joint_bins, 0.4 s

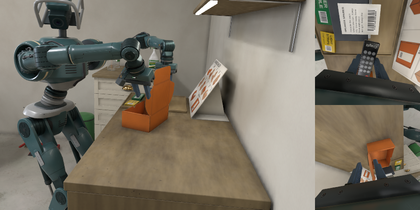R joints 103 34 -94 54 -54 87 -69, 597 -191 187, -1 52 -85, -100 -1 0, 34. L joints 113 42 -109 87 -73 88 -40, 511 238 137, 0 0 -100, 99 13 0, 39. Torso joints 366. Base. Camera 1063 -1116 449, -38 88 -28, 91 41 5

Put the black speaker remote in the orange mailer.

128 128 128 128 128 128 128 79 122 76 134 115 136 119 152 83 128 128 128 128
